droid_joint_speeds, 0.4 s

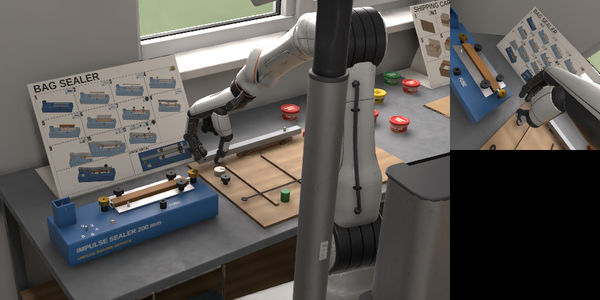R joints 7 3 118 31 41 -80, 594 35 110, 1 0 -100, 85 53 1, 31, tips 21 40 176, 34 93 178, 9 92 178, -14 57 94, -30 56 84. Torso joints 388. Base. Camera -729 631 887, 80 -39 -47, -43 -90 1

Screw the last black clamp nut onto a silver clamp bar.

[0.23, 0.31, -0.30, -0.06, 0.65, -1.02, 0.77, 0.000, 0.000, 0.000, 0.000, 0.000, 0.000, 0.000, 0.000, 0.000, 0.000, 0.000, 0.000, 0.000, 0.000, 0.000, 0.000, 0.000, 0.000, 0.000]
